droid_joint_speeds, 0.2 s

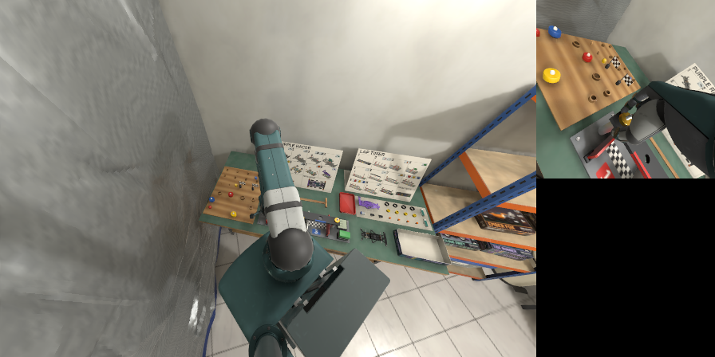R joints 29 70 132 -59 1, 378 -156 125, 1 0 -100, 86 -50 1, 18, tips 16 24 124, 18 72 126, 6 43 74. Torso joints 910. Base. Camera 3 132 1052, 45 -39 -81, -65 -76 1

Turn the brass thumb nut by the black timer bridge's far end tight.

[0.00, 0.00, 0.00, 0.02, 0.01, 0.98, 0.000, 0.000, 0.000, 0.005, -0.011, -0.006, 0.000, 0.000, 0.000, 0.000, 0.000, 0.000, 0.00]
